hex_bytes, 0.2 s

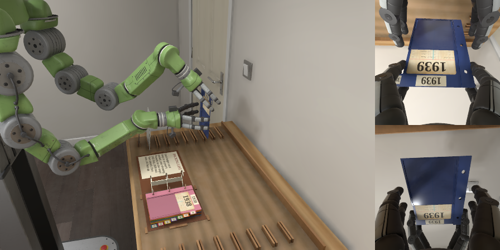R 50 486 1016, 97 2 25, -25 -2 97, 126, tips 19 -76 146, 18 76 146, -18 76 146, -18 -76 146. L 83 415 1024, 64 75 17, -24 -1 97, 121, tips 18 69 146, 18 -68 146, -18 -59 148, -18 59 148. Base. Camera 719, -1 46 89, 100 1 0

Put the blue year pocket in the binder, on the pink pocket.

7F97FC8928038347EB01180080080080080080080080080080080080080080080080080080027C800800800800800800800800800800800800800800800
